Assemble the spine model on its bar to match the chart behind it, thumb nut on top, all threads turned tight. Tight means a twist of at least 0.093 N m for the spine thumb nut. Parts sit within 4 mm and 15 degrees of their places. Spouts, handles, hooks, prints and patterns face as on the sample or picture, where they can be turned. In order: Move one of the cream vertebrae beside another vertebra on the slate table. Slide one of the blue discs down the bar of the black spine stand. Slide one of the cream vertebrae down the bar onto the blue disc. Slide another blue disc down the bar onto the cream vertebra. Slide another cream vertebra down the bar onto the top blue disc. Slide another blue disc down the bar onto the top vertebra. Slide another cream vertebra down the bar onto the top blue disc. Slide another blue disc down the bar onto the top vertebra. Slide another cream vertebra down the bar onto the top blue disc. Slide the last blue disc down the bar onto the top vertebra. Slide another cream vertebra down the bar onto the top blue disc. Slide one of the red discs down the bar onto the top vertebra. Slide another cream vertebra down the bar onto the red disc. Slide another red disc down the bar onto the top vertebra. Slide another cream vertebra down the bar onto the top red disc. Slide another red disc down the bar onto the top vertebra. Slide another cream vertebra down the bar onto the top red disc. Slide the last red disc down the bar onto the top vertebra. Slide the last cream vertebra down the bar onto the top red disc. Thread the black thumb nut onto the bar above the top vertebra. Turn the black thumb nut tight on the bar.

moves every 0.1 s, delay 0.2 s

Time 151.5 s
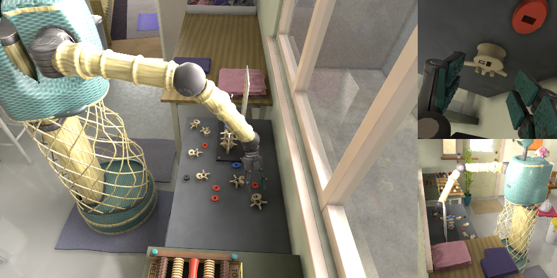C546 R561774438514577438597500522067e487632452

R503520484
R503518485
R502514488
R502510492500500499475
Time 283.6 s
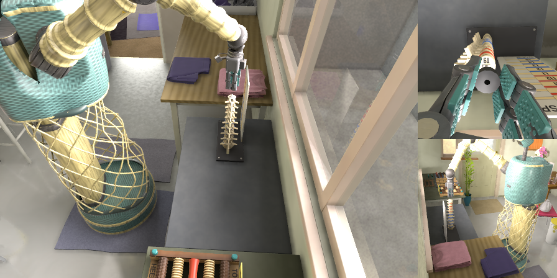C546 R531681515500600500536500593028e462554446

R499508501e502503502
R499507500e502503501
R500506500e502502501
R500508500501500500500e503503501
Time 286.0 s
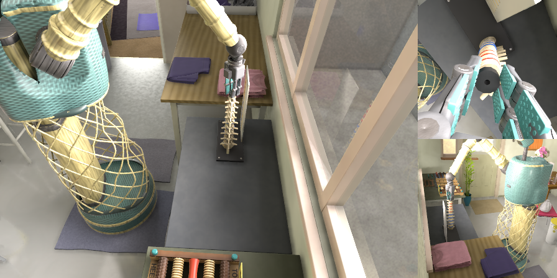C546 R532689514500600501555501417028e458541484

R500500501500551500500e501501498
R500500500500551501500e501501498
R500500500500551501500e500501499
R500500500500550500500e500500499
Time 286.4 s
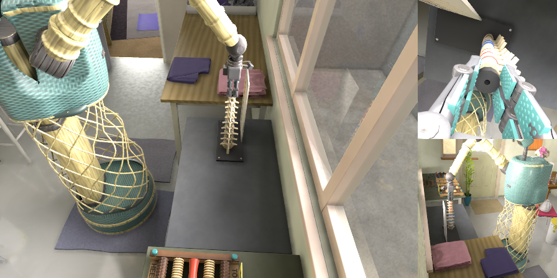C546 R532689514500600501483501401028e458541484

R500500501500550500500e500500499
R500500501500551501500e500500500
R499500501500551501500e500500500
R499500501499551500500e500500499
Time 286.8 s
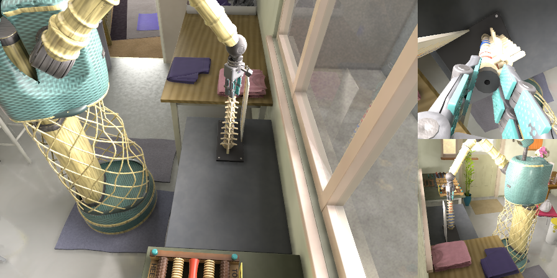C546 R532689514500600501420501440028e458541484

R499500501499551501500e501501499
R499500501500548501500e501501500
R499500501500538501500e500500500
R499500501500526501500e501501499
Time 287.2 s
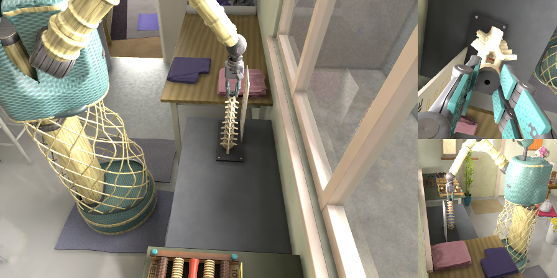C546 R532689514500600501401500513028e458541484

R499500501500514501500
hold
hold
R499500501500500500519
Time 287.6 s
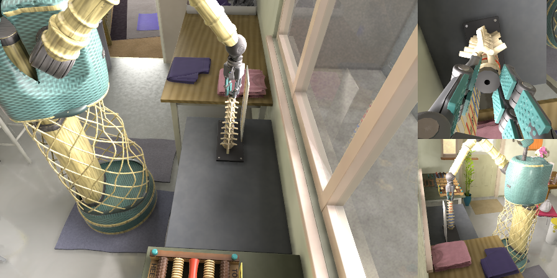C546 R532689514500600501414500551028e458541485

hold
hold
R500500500501499501500
R500500500501498501500
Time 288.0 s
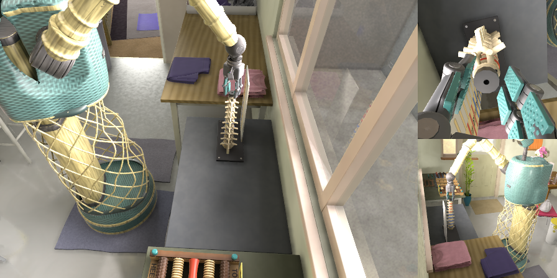C546 R531689514500600500415500553048e458541485

R500500499500490500500e504505480
R500500500500480500500e507509462
R500500499500469500500e509513454
R501500499500460500500
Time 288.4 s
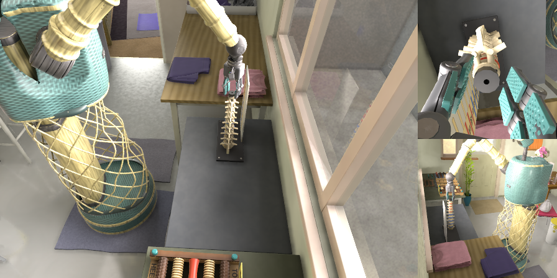C546 R531689514500600501412499547047e459542481

R501500500500453500500
R500499502500449499500
R500499501501448499500
R500500500501448500500
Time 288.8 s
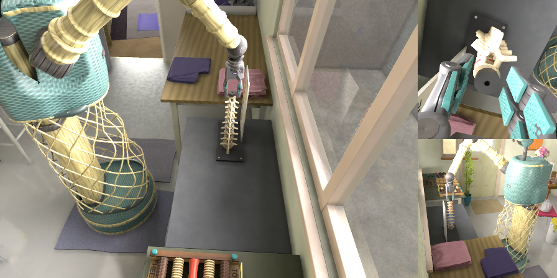C546 R532689514499600501400499492047e462548464

R500500499500447500500
R500501501500448500500e505520474
R500500502500448500500
R499500502500447500500
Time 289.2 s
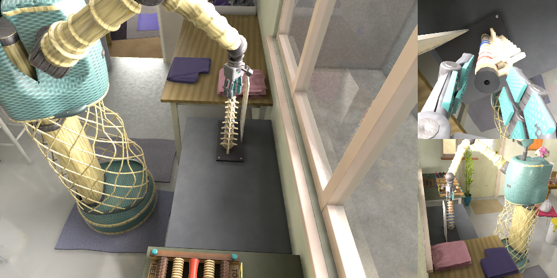C546 R532689514500600501436501423047e465556449

R500499501501447500500
R500500500501447500500e503519481
R500500500500448500500
R499500502500447500500
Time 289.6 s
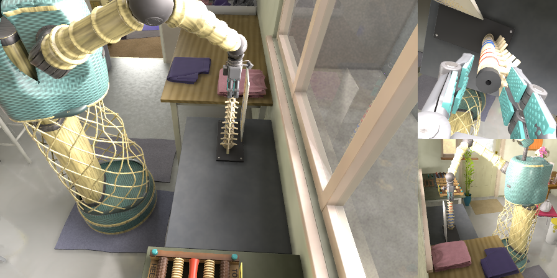C546 R532689515500600501510501400047e467565438

R499499502500447500500
R499500500500448500500
R499500500501447500500
R499501501501447500500
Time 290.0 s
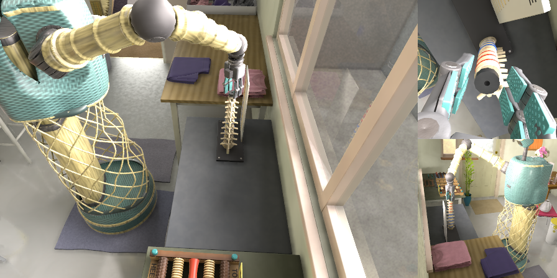C546 R532689515500600501571501430047e468573431

R499500501500447500500
R499500501500447500500
R499499501501447500500
R499500500501447500500
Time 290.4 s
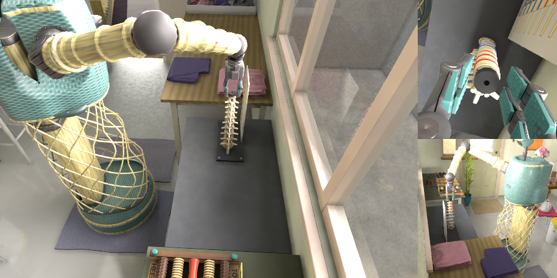C546 R532689515500600501600500501047e469580426

R500500499500447499500
R500500500500447499500
R499500501500447500500
R499499501500448500500
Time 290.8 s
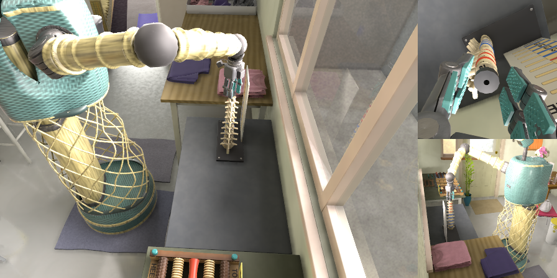C546 R532689515500600501562499579047e469586422

R499500500500457500500e500499500
R500500500500469500500
R500499501500482500500
R499500501500493500500
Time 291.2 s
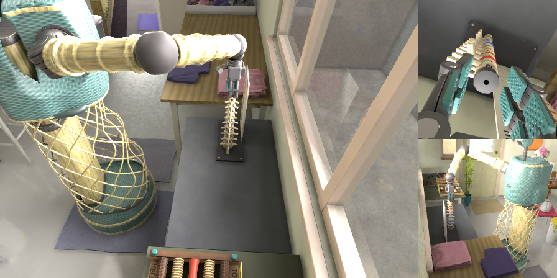C546 R531689514500600501493499600047e469589420

hold
R500499500500500500480
R500499500
hold
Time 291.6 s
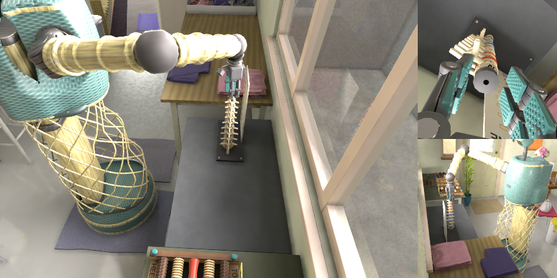C546 R531689515500600501477499597047e470589420

hold
hold
R499500501500507500500
R499500501500517500500
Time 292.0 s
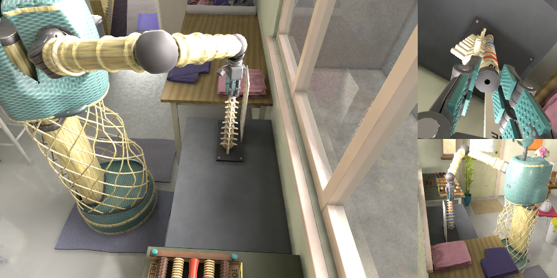C546 R532689514500600501476499597028e469589420

R499500501500531500500
R499500502500544500500
R499500502500551500500
R500500502500553501500
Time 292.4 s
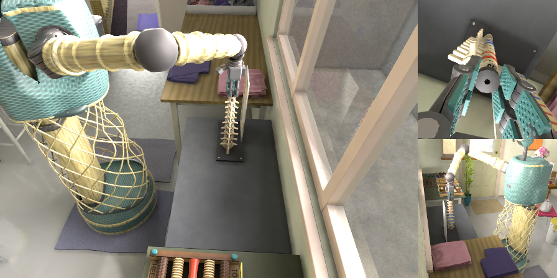C546 R532689514500600501502499600028e469588421

R500500502500554501500e499485510
R500500502499554500500
R500500502499554500500
R500500502500553500500
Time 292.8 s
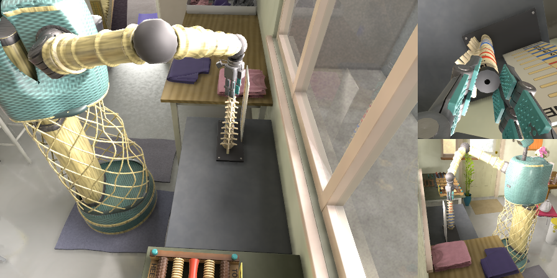C546 R532689514500600501571499570028e469583424

R500500502500554500500
R500500502500554500500
R501500502500554501500e498482515
R501500502500553500500
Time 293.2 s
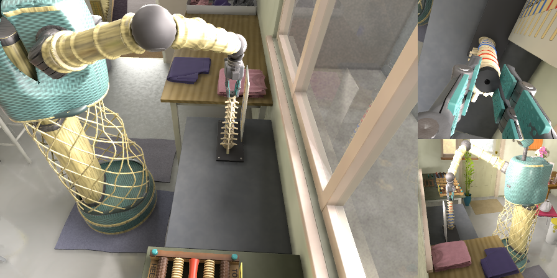C546 R532689515500600501600500497028e468576429

R501500501500553500500
R501500501500553500500
R501500501500554500500
R501500501500553500500e496478523
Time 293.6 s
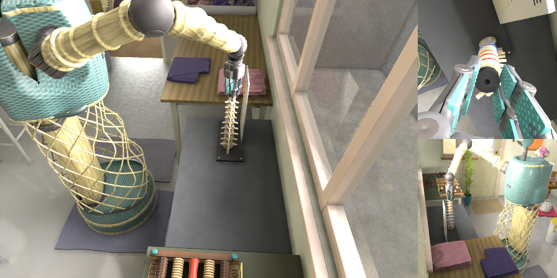C546 R532689514500600501568501426028e467569435

R501500501500553500500
R500500501499554500500
R500500501499554500500
R500500501500553500500e495479531
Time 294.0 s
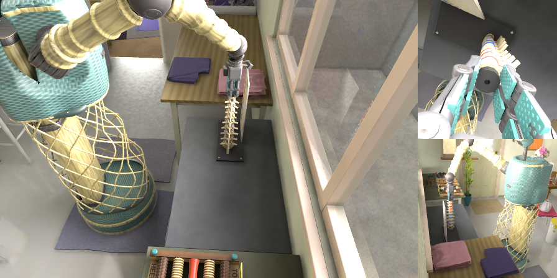C546 R532689514500600501494501400028e466560444

R500500501500553500500
R500500501499554500500
R500500501499554500500
R499500501499553500500e493484539
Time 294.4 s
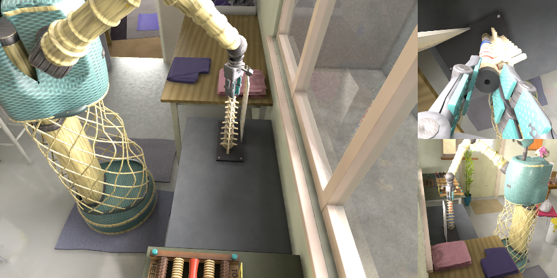C546 R532689514500600502424501435028e464551456

R499500501499552501500
R499500501499552501500e493488540
R499500501500544500500e495492528
R499500501499532500500e499498507
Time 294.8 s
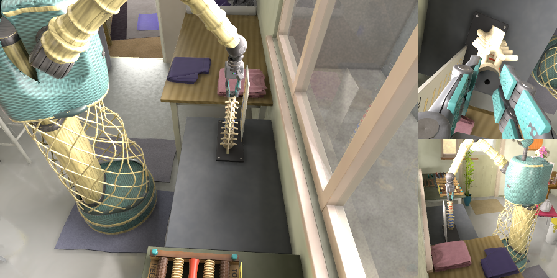C546 R532689514500600501400500509028e461545471

R499500501499518501500
hold
R499500501500501500500
hold
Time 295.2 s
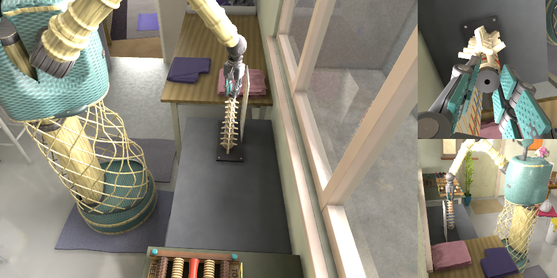C546 R532689514500600501417499556028e460543478

R499500501500499500518
hold
hold
hold
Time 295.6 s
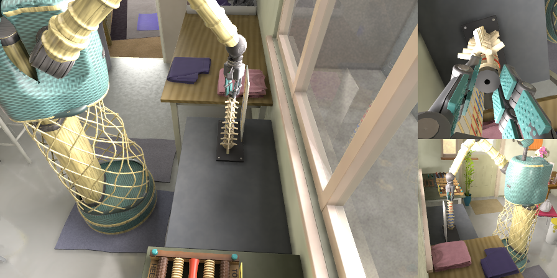C546 R531690514500600501418500557030e460543478

hold
R500500500500493500500e503505483
R500500500500484500500e506509470
R501500498501470500500
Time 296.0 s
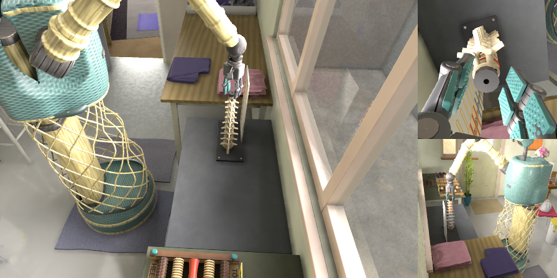C546 R531690514500600501417500556046e460543478

R501500499501456500500
R500500500500449500500
R500500501500448500500
R500499501500447500500
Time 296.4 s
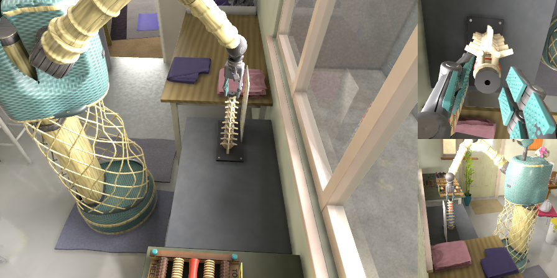C546 R532690514500600501401499517046e462548464

R500500500500447499500e504518471
R500500500501447500500
R500499501501448500500
R500500501500448500500
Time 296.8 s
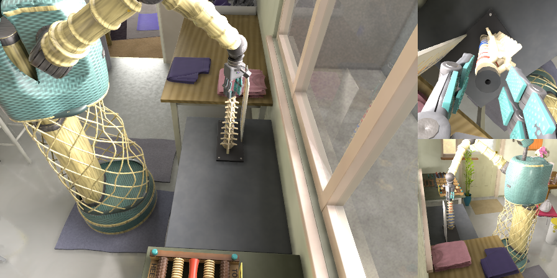C546 R532690514500600500419500441046e465556450

R500501501500447500500e504519480
R500500501500447500500
R500499501501447500500
R499500501501447500500
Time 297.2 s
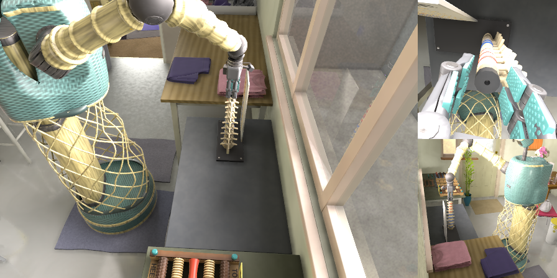C546 R532689514500600501485501401046e467565439

R499500501500447500500
R499500501500448500500
R499500502501448500500
R499500501501447500500
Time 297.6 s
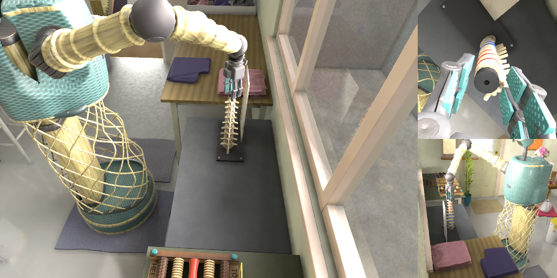C546 R532689515499600501560501420046e468573432

R499500500500447499500
R500500500500447499500
R499500501500447500500
R499500501500447500500
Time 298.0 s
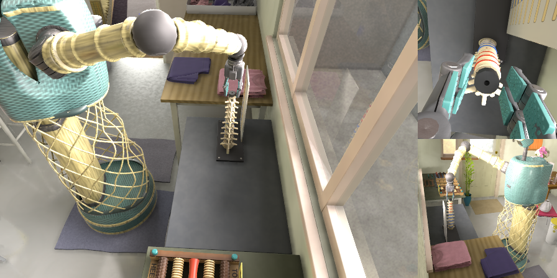C546 R532689515500600501599500486046e469580426

R499500500500447500500
R499500500500447500500
R499500500500447500500
R500499501500447500500
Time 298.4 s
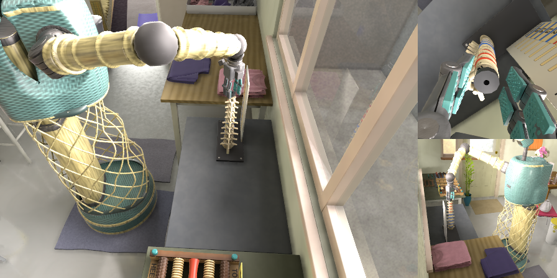C546 R532689515500600501579499561046e469586423

R500500500500448500500
R499500500500456500500e500500499
R499500500500469500500
R500499501500482500500
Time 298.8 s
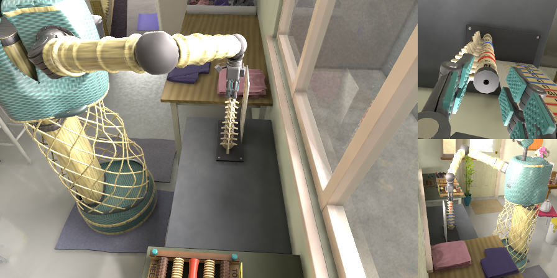C546 R531689515500600501512499599046e470591420

hold
hold
R499500500500500500481
R499499501
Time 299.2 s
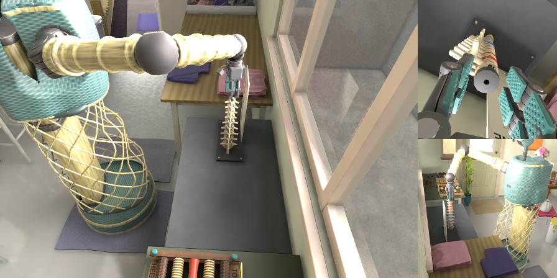C546 R531689515500600501481499598046e470590420

hold
hold
hold
R500499501500507500500
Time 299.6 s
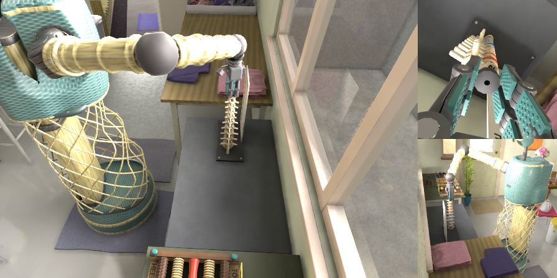C546 R531689514500600501481499598028e470590420

R500499501500517500500
R500499502500530500500
R500499502500543500500
R500499502500551500500e499486508
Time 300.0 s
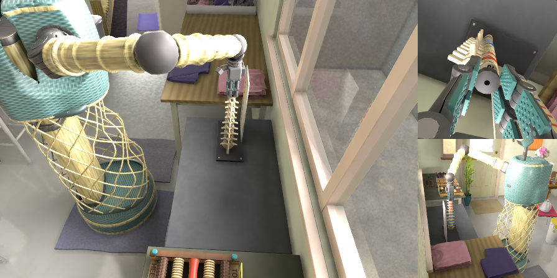C546 R531689514499600501499499600028e470590420

R500499502500554500500
R500499502499554500500
R500499502499553500500
R501499501500553500500
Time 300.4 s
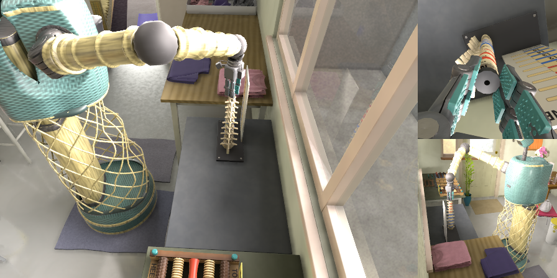C546 R531689515500600501568499574028e469585423

R501499501500553500500
R501499501500553500500
R501499501500553500500
R501499501500553500500e498482515
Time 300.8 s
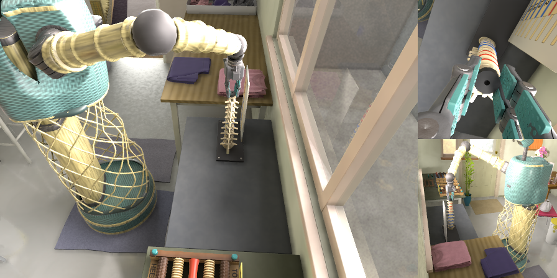C546 R532689515500600501600500504028e469579427

R500499501500553500500
R500499501500553501500
R500499501500553501500
R500499501499553500500
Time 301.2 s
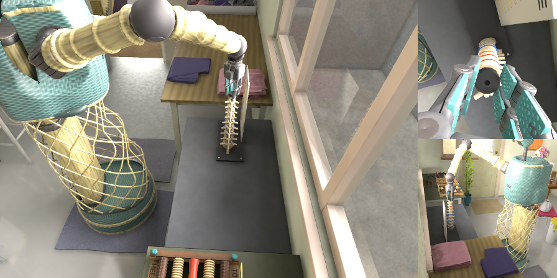C546 R532690515500600501579501439028e468572432

R500499501499553500500e497478522
R500499501500552500500
R500499501500553500500
R500499501500553500500e495479527
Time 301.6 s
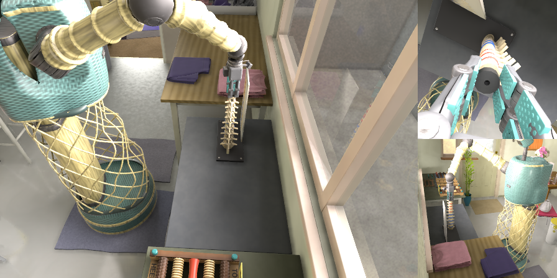C546 R532690514500600501502501400028e467564440

R499499501500553500500
R499499501499553500500
R499499501499553500500e494480534
R499499501500553500500
